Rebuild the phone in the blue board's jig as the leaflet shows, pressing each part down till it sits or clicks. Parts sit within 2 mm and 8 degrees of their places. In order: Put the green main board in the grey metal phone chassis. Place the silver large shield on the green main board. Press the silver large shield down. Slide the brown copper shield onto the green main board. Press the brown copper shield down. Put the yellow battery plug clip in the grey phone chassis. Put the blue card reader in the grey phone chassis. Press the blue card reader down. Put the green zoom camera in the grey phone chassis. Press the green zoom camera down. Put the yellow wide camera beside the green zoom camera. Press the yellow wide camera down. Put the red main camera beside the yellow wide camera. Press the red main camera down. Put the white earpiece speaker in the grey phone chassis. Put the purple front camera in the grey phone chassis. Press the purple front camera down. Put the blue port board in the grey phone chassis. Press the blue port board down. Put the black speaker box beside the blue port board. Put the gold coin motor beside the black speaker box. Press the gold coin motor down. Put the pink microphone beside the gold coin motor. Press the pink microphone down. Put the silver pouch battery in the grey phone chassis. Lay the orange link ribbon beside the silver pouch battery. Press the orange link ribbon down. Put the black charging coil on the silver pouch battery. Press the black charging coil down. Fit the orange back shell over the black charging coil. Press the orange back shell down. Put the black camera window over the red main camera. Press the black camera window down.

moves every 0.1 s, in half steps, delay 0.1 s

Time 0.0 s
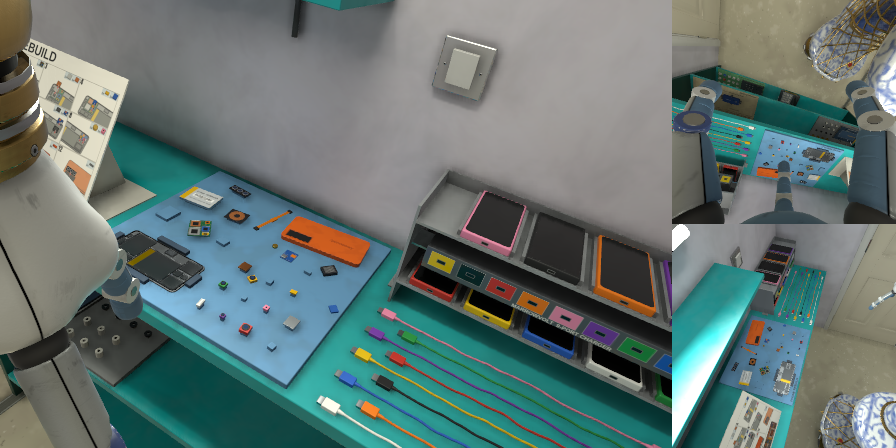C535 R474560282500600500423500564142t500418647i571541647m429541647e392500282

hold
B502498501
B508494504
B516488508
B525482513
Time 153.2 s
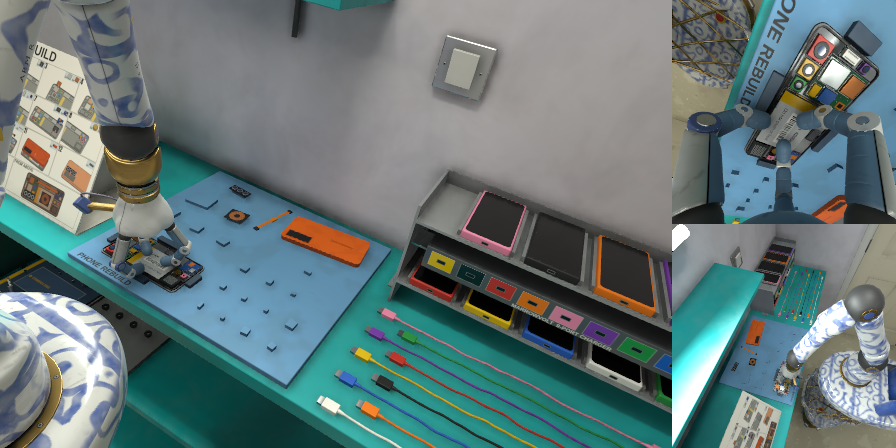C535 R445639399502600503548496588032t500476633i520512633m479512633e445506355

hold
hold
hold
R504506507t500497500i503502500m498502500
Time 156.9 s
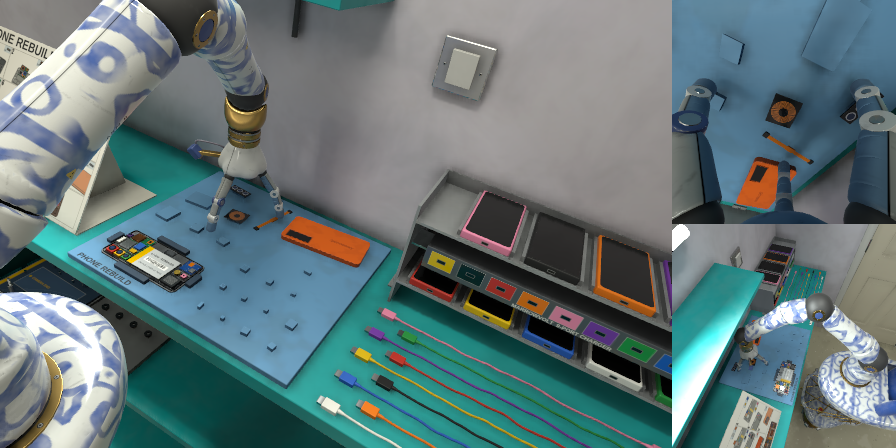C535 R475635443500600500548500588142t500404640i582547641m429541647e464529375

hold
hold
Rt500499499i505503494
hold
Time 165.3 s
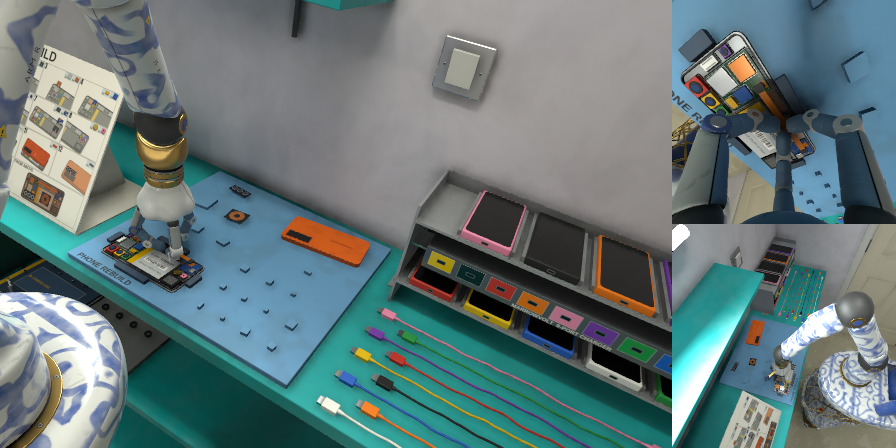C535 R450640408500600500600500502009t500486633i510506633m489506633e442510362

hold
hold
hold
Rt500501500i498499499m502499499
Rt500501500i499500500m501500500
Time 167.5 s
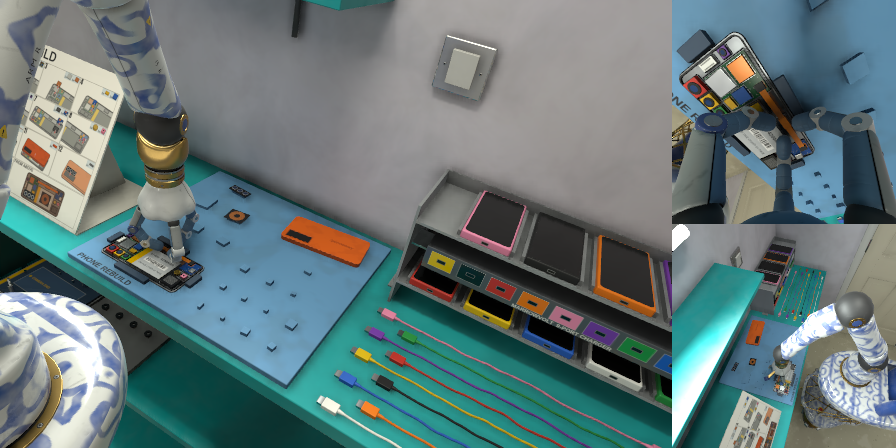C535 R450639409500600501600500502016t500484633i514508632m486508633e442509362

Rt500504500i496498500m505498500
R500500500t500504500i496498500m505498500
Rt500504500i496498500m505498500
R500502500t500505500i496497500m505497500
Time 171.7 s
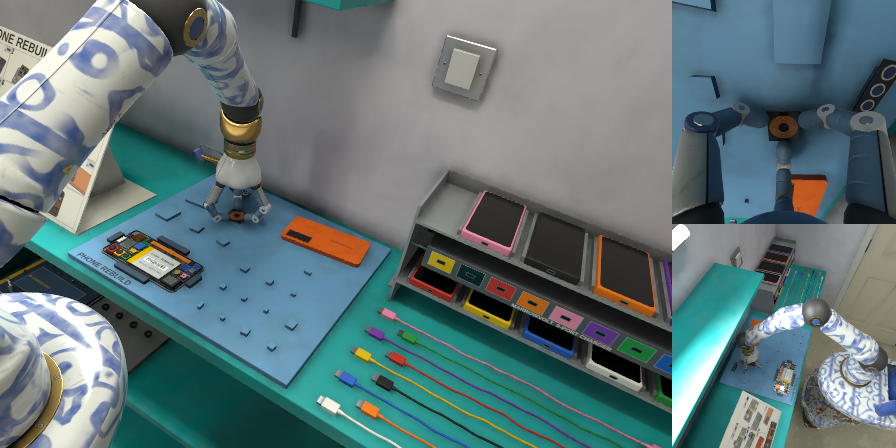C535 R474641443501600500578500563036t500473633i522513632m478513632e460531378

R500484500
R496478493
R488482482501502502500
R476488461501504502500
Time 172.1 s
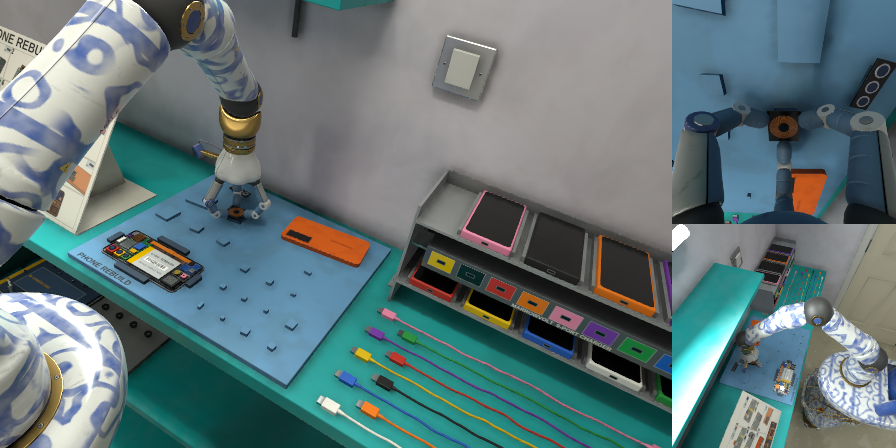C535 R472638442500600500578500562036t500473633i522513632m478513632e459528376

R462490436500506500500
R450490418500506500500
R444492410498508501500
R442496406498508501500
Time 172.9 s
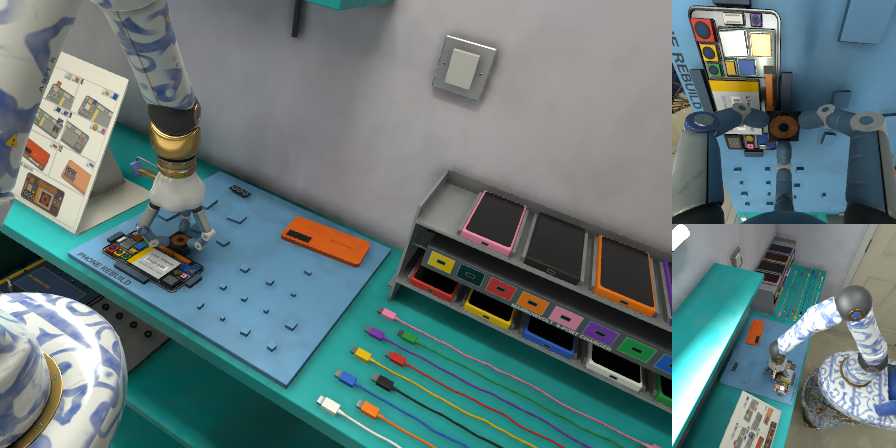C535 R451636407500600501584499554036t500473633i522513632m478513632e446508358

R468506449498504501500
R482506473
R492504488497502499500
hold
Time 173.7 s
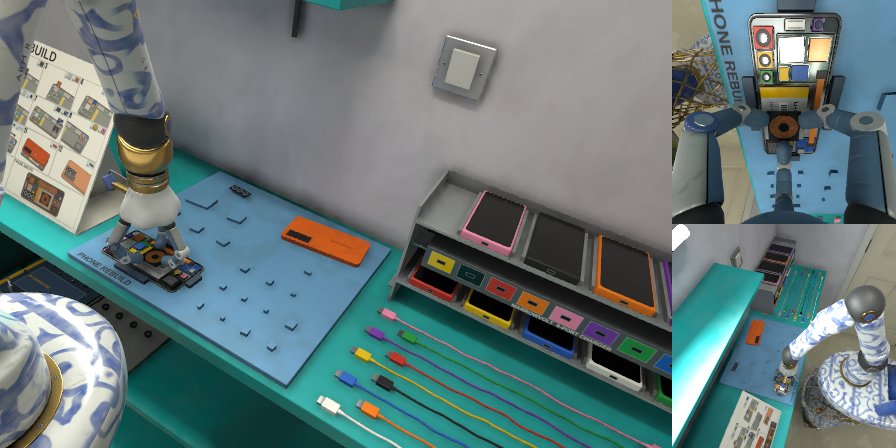C535 R446638400500600500586500552036t500473633i522513632m478513632e443506356

R501514502
R500510500
R500506500
hold
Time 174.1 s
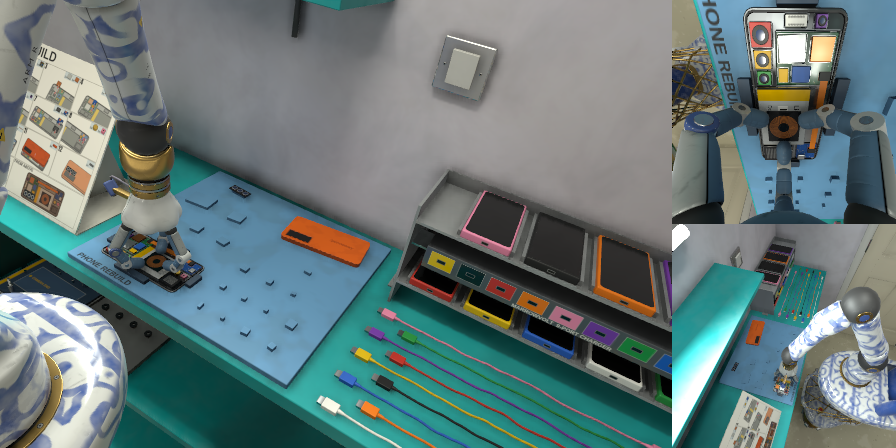C535 R447640400500600500585500552036t500473633i522513632m478513632e444507358

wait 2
Rt500501500i499499500m501499500
Rt500500499i499500500m501500500
Rt500499500i501501500m499501500
Rt500498500i502501500m498501500
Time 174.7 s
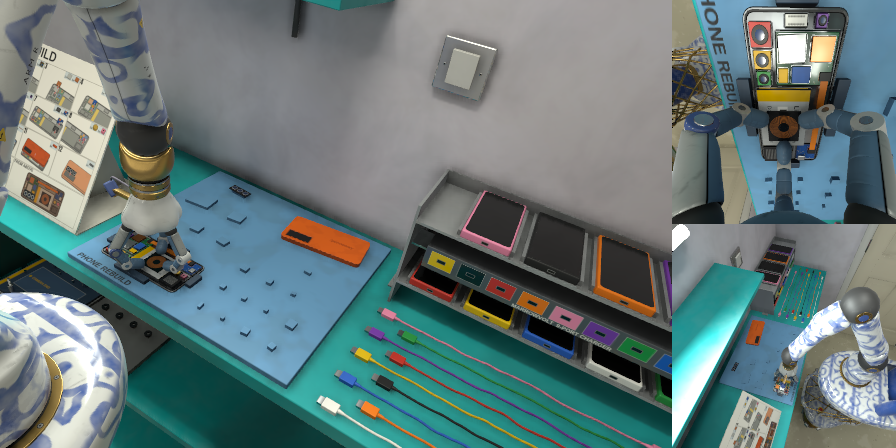C535 R447640400500600500585500552036t500473633i522513632m478513632e444507358

Rt500497501i503501500m497502500
Rt500496500i504502500m496502500
hold
hold
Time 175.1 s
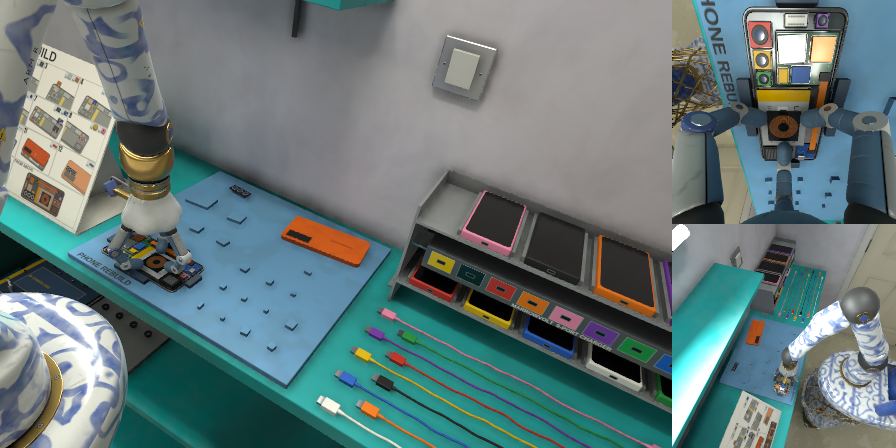C535 R447640400500600500585500552043t500470633i525515632m474515632e444507358

hold
Ri501500500
R500496500
R500490500e508496490
R500488500e508494490
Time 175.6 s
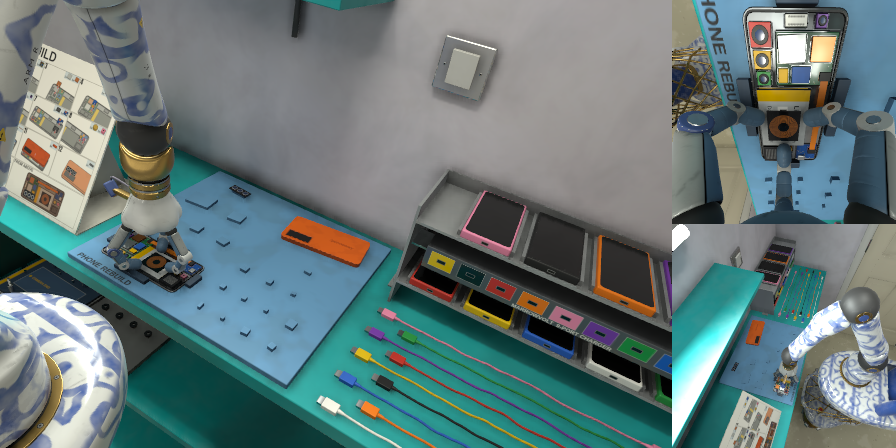C535 R446640400500600500585500552046t500469633i527516633m473516632e444507357

R502494499e504496495
hold
hold
hold
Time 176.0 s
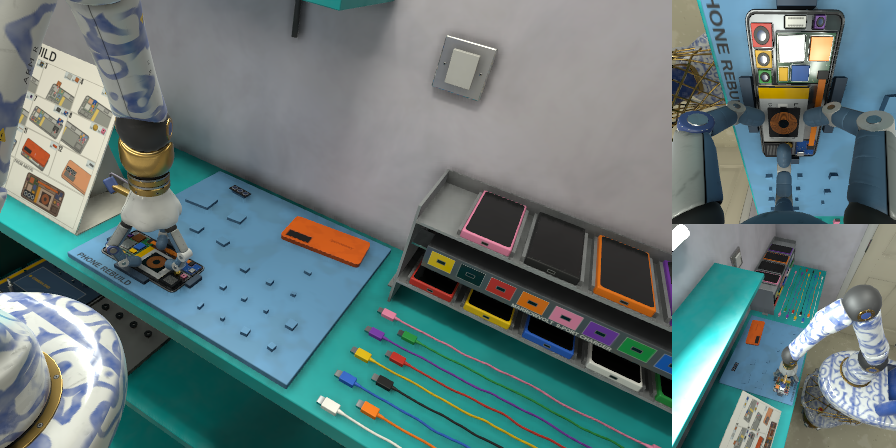C535 R447639400500600500585500552046t500469633i527516633m473516632e445507357

Rt500504500i496498500m504498500
hold
Ri496498500m504498500
Rt500506500i496498500m504498500
Ri496498500m504498500
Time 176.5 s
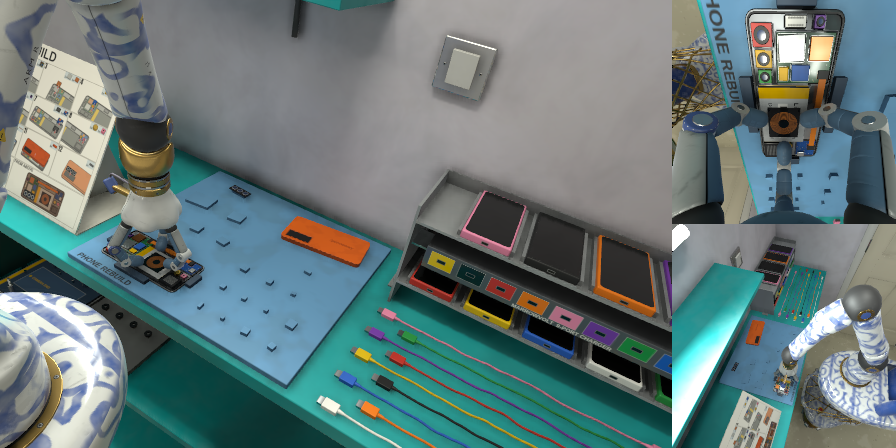C535 R447639400500600500585500552037t500473633i523513633m477513632e445507357

Ri496498500m504498500
Rt500503500i496497500m504497500
Rt500503500i496497500m504497500
Rt500503500i496497500m504497500
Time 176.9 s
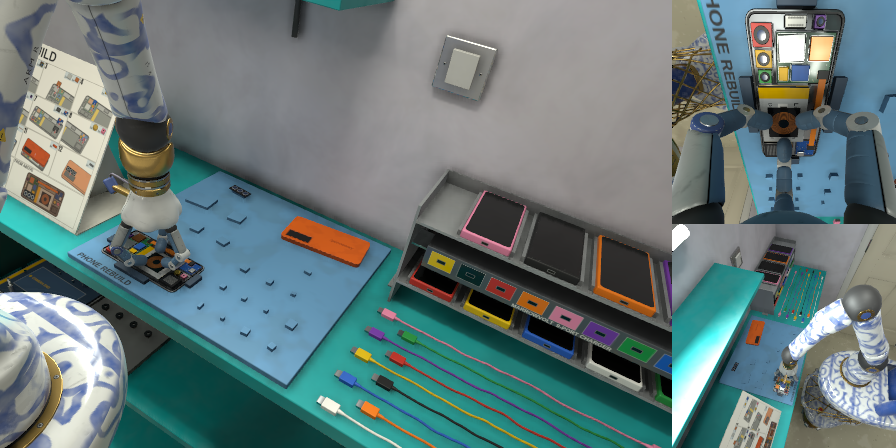C535 R447639400500600500585500552026t500479633i518510633m482510632e445507357

Rt500503500i496498500m504498500
Rt500504500i496498500m504498500
Rt500504500i496498500m504498500
Rt500504500i496498500m504498500
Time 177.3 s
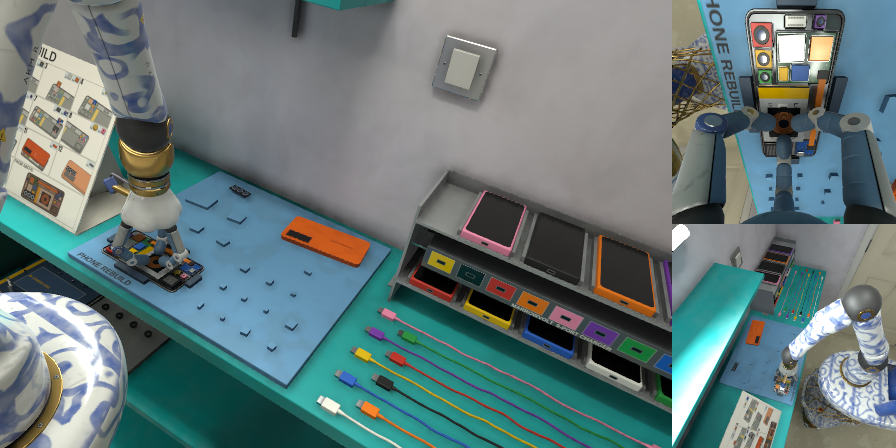C535 R447639400500600500585500552016t500483633i514508633m486508632e445507357

Rt500504500i496498500m504498500
Rt500504500i496498500m504498500
Rt500505500i496497500m504497500
Rt500505500i496497500m504497500
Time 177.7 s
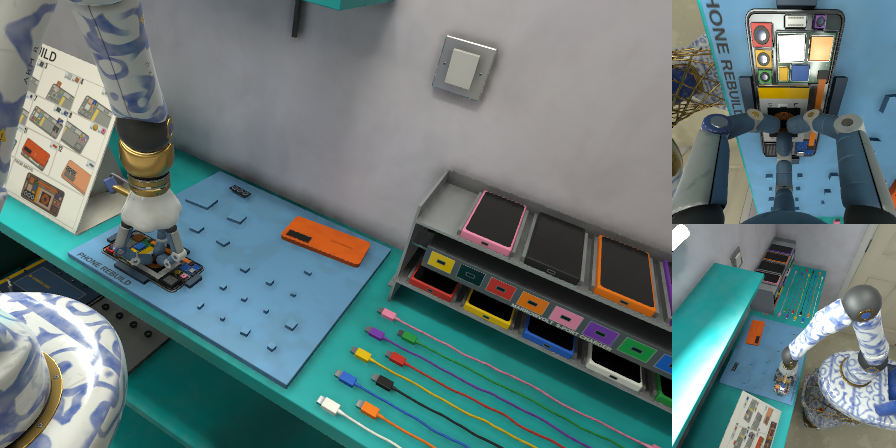C535 R447639400500600500585500552006t500488633i510505633m491506633e445507357

Rt500505500i495497500m504497500
Rt500505500i495498500m504498500
Rt500505500m504498500
R500502500t500503498i496498497m504498497
R500504500t500504497i495497496m505497496
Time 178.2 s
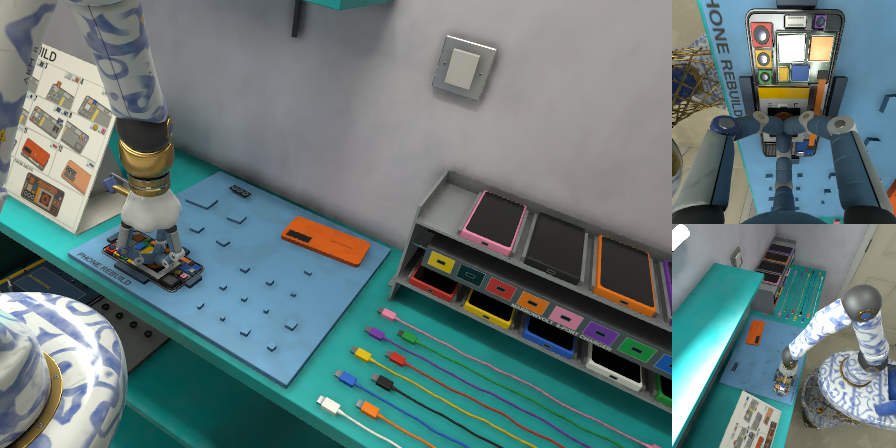C535 R447639400500600500585500552000t500493634i507504635m493504634e445507357

R500510500i494497496m505497496
R500516500
R500514500i495497497
R502514499
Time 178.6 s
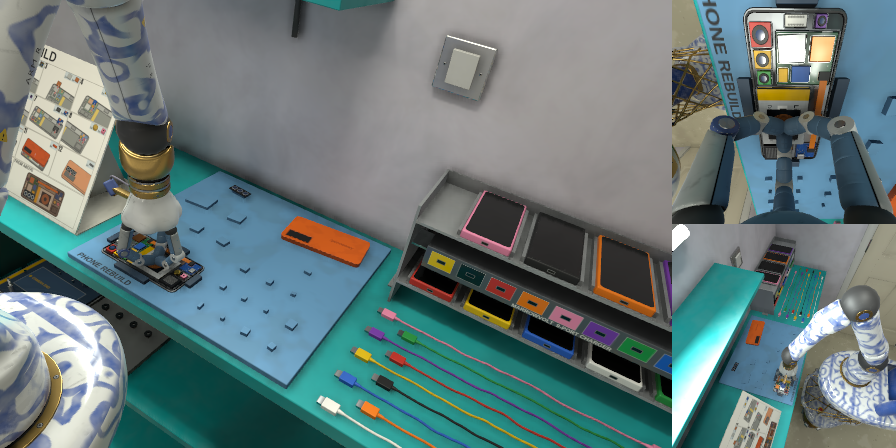C535 R447640400501600500585499552000t500492633i506504633m494504633e445507358

hold
hold
R500500500t500499502i499499501m501499501
R503488501t500479511i519511512m481511512
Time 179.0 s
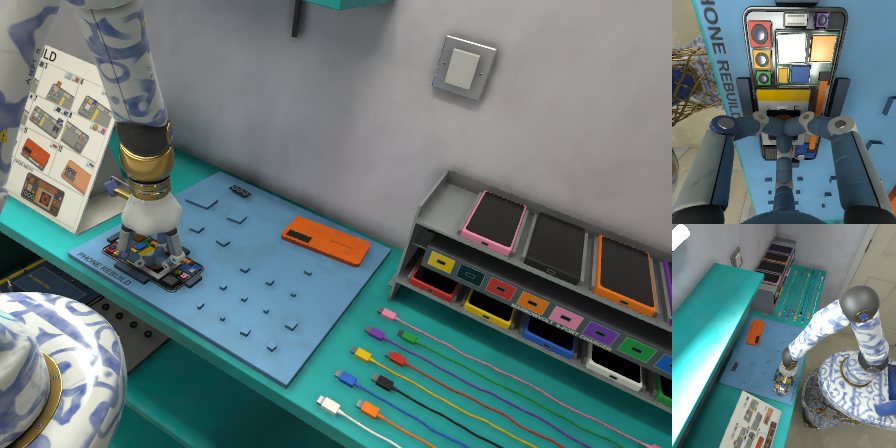C535 R447640400501600500585499552000t500492633i506504633m494504633e445507358

R513482506500492500500t500452515i545526515m459523514
R529482512500480500500t500445511i552530510m452528510
R559490523498460501500t500445503i551530502m452528503
R587492536500442500500t500465497i529517496m475514499
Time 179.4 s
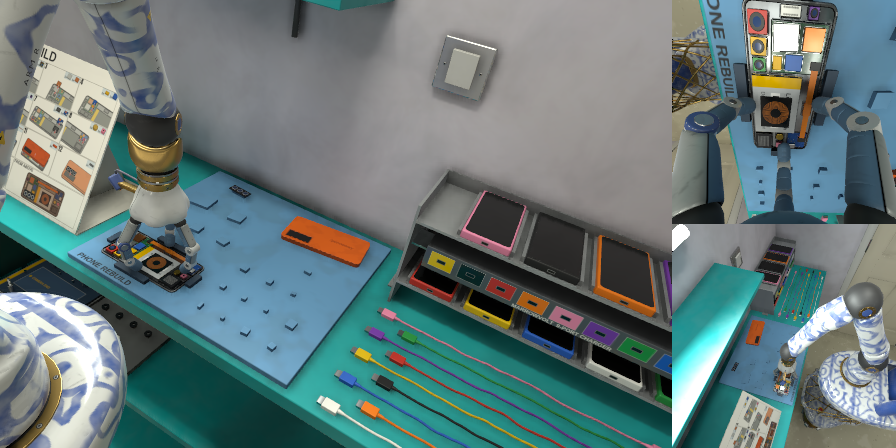C535 R453636403500600500577500564107t500437648i554531648m448530648e449507355

R603488542500432500500t500490498i511506498m490506499
R607488541500430500500t500503500i498499500m500500499
R608492543500428500500t500506501i495497501m501499500
R607494544502428499500t500504501
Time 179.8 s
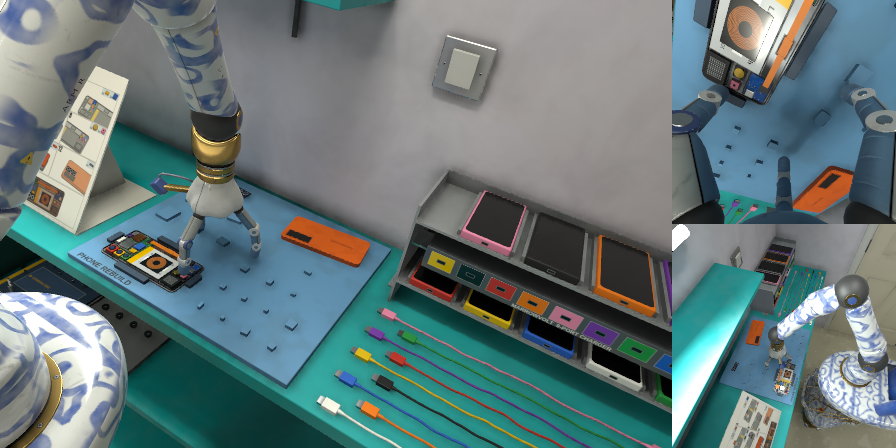C535 R475634411499600499536501593127t500428646i563536646m439535646e464513355

R605496545502430499500
R606498542502430499500
R607500544502428499500
R606502542502428499500
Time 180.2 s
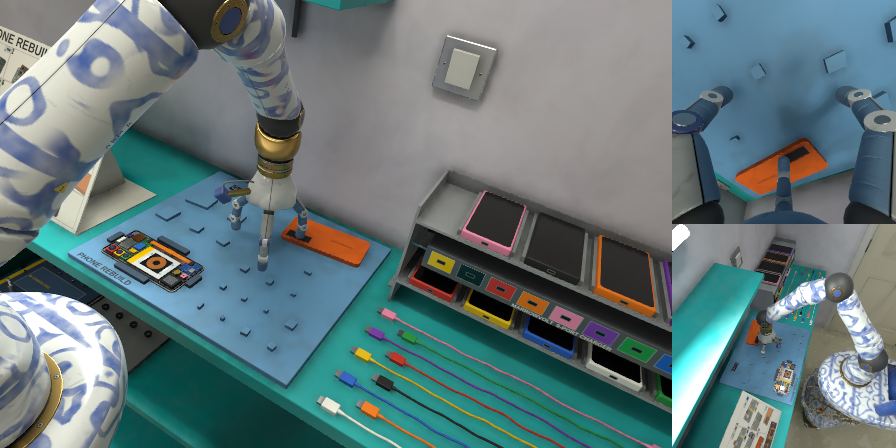C535 R497634420499600500485500599124t500430647i561535646m439535646e478524357

R604504543502430499500
R594508540501436497500
R571510530501452497500
R542512520502470499500
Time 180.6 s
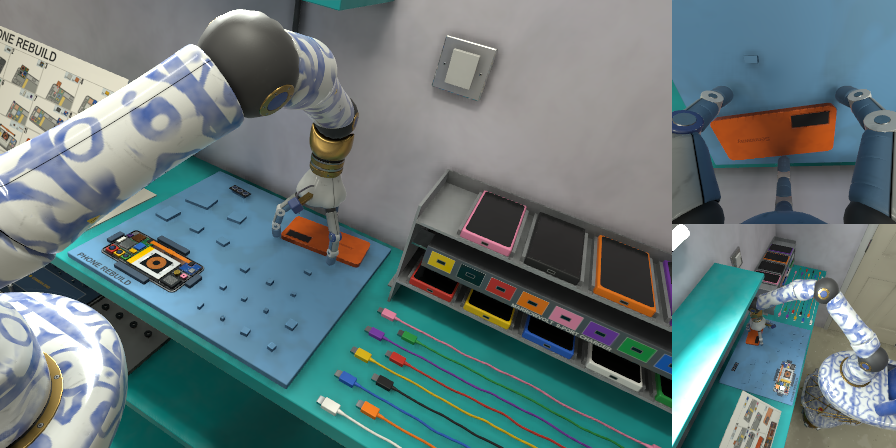C535 R517635428499600499444500583124t500430647i561535646m439535646e488539360

R521508510502486499500
hold
hold
hold
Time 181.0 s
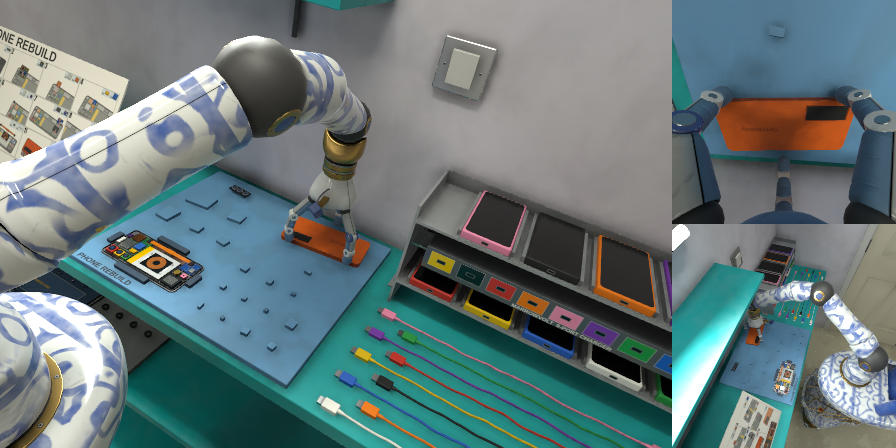C535 R520636429500600500439500579124t500430647i561535646m439535646e489541361

R499506498
R499514498502498499500
R500514500
R500510500
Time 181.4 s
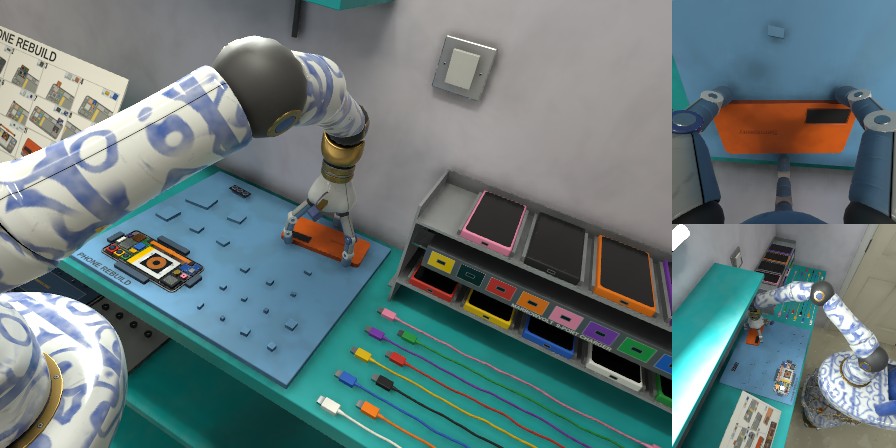C535 R520639429500600500438500578124t500430647i561535646m439535646e489542361

hold
R500502500
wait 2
Rt500504500i494497500m506497500
Rt500510500i490494500m510495500
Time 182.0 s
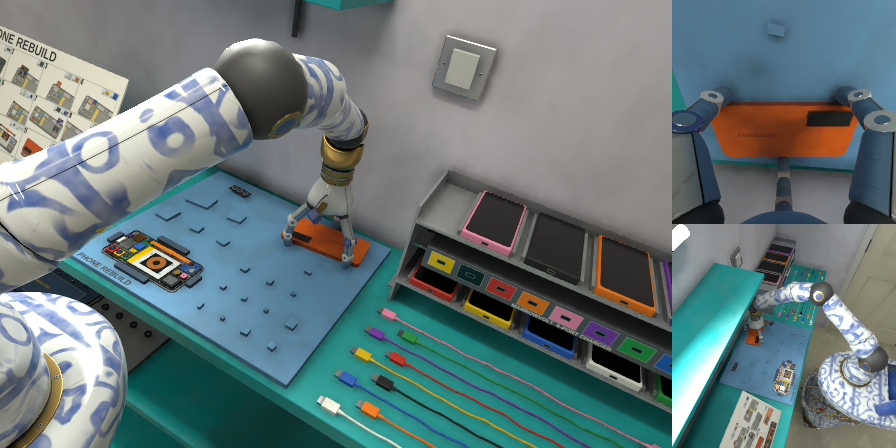C535 R520639429500600500438500578124t500430647i561535646m439535646e489542361

Rt500502501i496498501m504498501
Rt500505500i492496501m507496501
Rm507496501
Rt500505500i493496501
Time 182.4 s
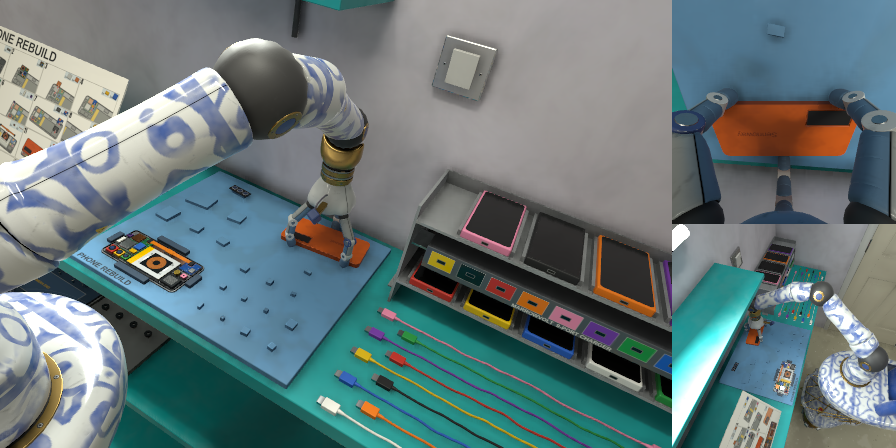C535 R519639429500600500438500578111t500436647i554531647m445532647e489542361

R500496500i493496501m508496501
R500486500
R492482496
R477484491500502500500i494499500e497480488
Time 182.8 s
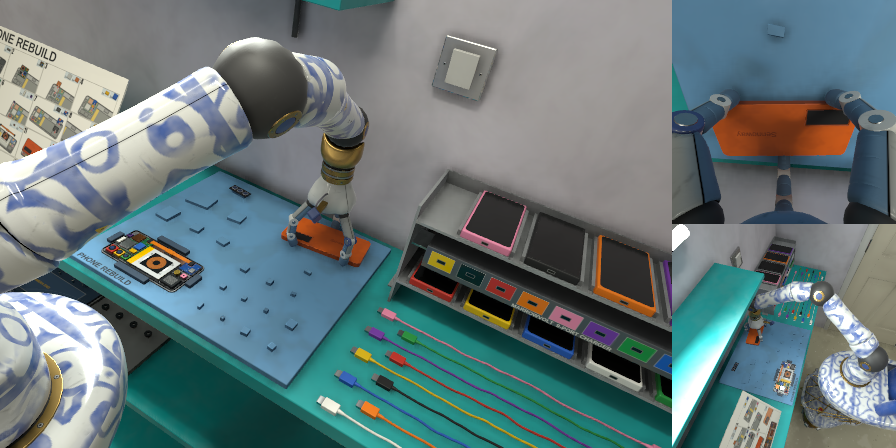C535 R519637429500600500438500578108t500437647i553529647m445531647e489541360

R452488482
R422488470500504500500
R399488461
R390492458498504501500
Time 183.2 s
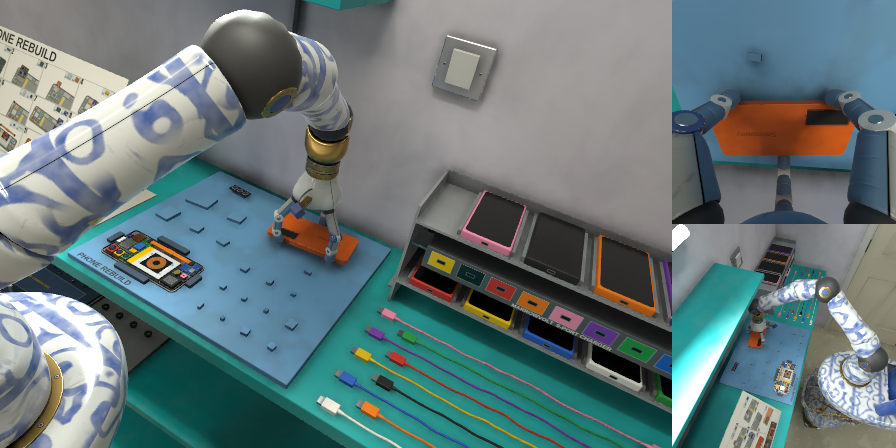C535 R507635424501600501440500580107t500437647i552528647m445531647e484530356

R386494456498506501500
R386494456498506501500
R384494457498506501500
R384496457499504503500
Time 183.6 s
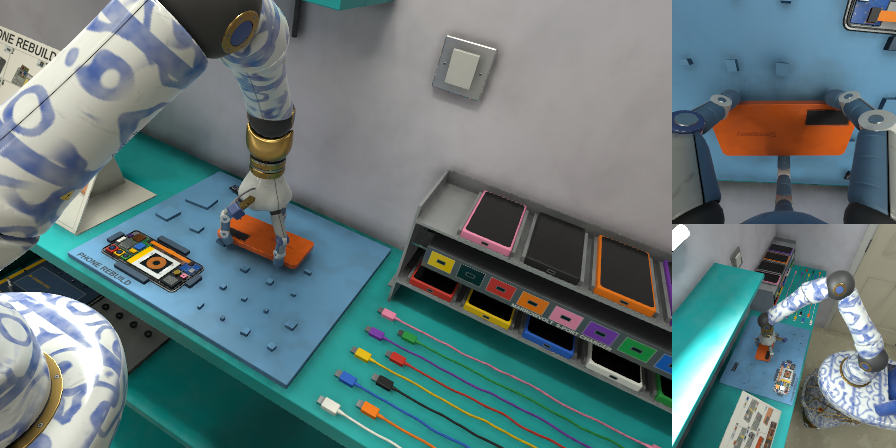C535 R483634415501600501443500582107t500437647i552528647m445531647e473517353

R386498456499504503500
R387498458498506501500
R386500459498506501500i494500500m507496500e449472496
R388502459499504503500
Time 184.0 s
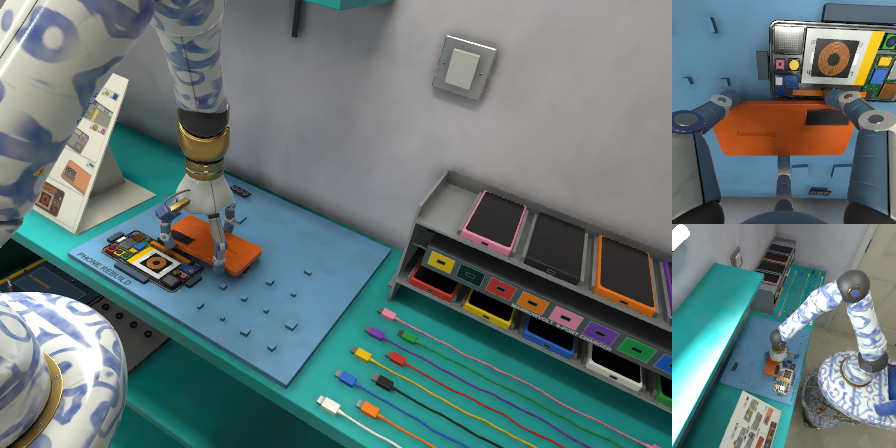C535 R459633407501600501446500584107t500437647i552528647m445531647e461510351

R409504465499504503500
R437506477i495498501m508496501
R463504488
R485502496
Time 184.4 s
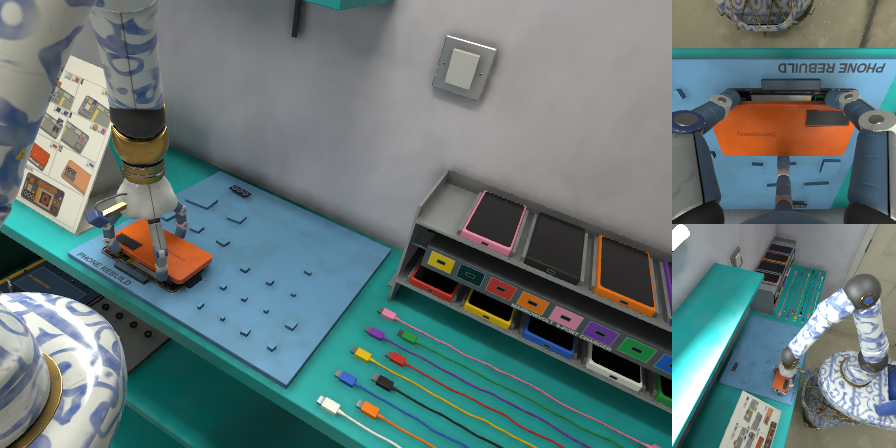C535 R443634401500600501448500586107t500437647i552529647m445531647e454507352

hold
hold
hold
R501506502501500497500i494499500
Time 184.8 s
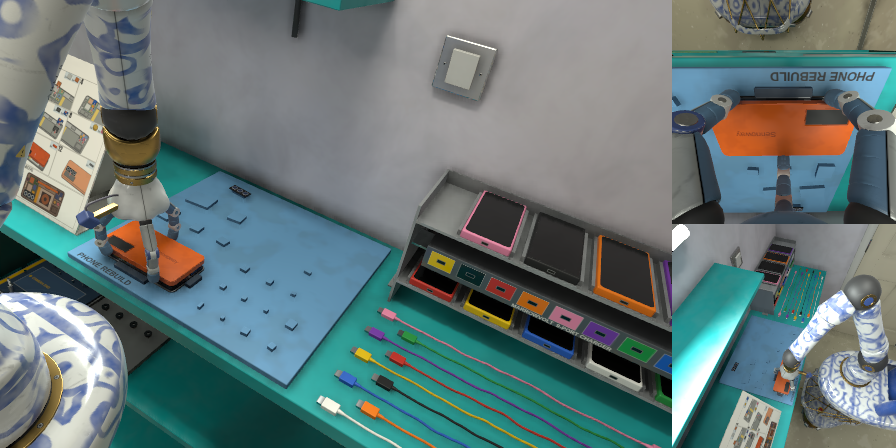C535 R442634400500600500448500585107t500437647i552528647m445531647e454507352

R502514503504502495500
R502514503
R500508500t500503500i495500500
R500504500
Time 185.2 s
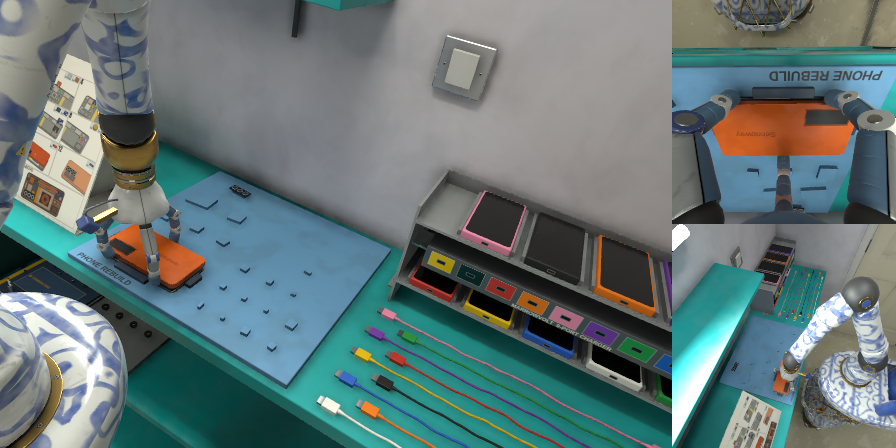C535 R442637401502600502449499586107t500437647i552528647m445531647e453508354

R497502499
R497500499
R497498499
hold
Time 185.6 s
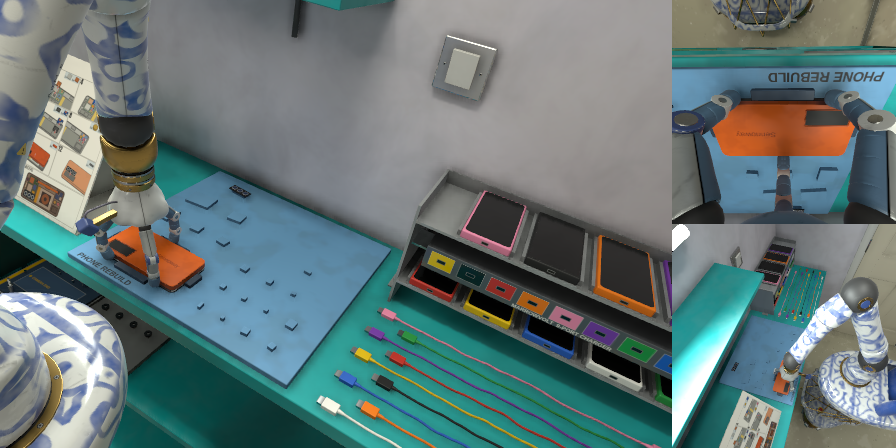C535 R442637401502600502449499586107t500438647i552528647m445531647e452508354

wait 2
Rt500501500i497500500m504498500
Rt500499500i499500500m500500501
Ri501501500m499501500
Rt500498500i502501500m499501500
R500500500t500498500i502501500m499501500
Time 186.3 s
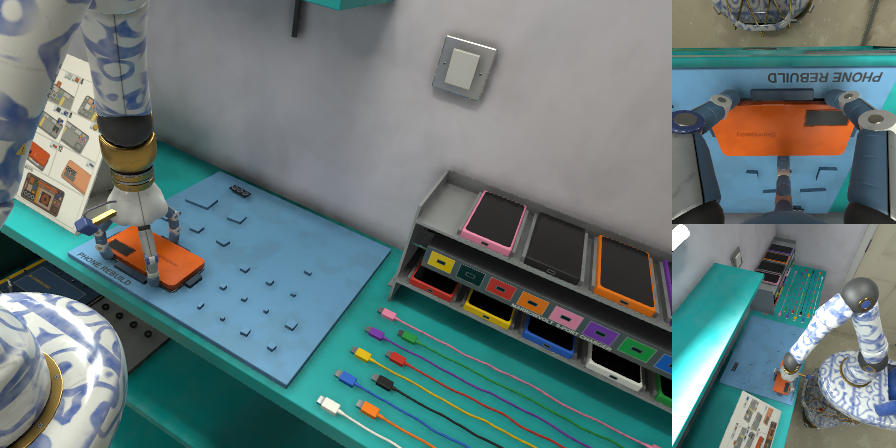C535 R441637401502600502449499586109t500437647i553529647m443532647e452508354

Rt500497500i502501500m498501500
Rm499500500
Ri501501500m501499500
R500492500498500501500i502502500m501500500
